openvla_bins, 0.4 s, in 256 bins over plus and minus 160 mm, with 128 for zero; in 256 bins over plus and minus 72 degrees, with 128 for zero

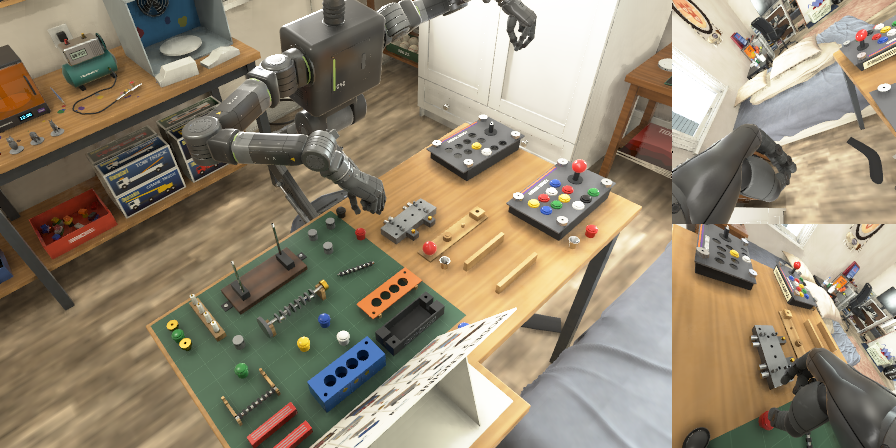R 82 -36 1242, 7 71 70, 99 1 -12, 22, tips 15 21 125, 15 73 126, 6 43 74, -10 40 66, -22 39 59. L 569 -558 1535, 10 71 70, -84 -32 44, 0, tips 12 -44 121, 24 -47 125, 7 -54 126, -10 -42 61, -22 -40 55. Base. Camera 1735, -10 -70 -70

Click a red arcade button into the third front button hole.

113 141 122 128 130 126 59 128 128 128 128 128 128 128 128 128 128 128 128 128 128 128 128 128 128 128 128 128 1 128 128 128 128 128 128 128 128 128 128 128 128 128 128 128 128 128 128
